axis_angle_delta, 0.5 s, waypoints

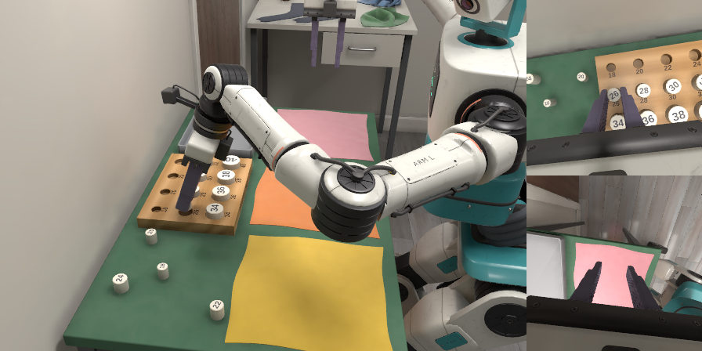R 414 -236 998, -1 9 -100, -98 -18 0, 50. L 570 322 904, 33 6 -94, 18 -98 0, 25. Base. Camera 200 1015 1468, 25 -80 -55, -95 -30 0

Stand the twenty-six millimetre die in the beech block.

right position: 0.0 0.0 0.0
left position: 0.0 0.1 -0.6; rotation: -0.02 -0.87 -0.49 0.1; gripper: 2.0
base: 0.0 0.0 0.0
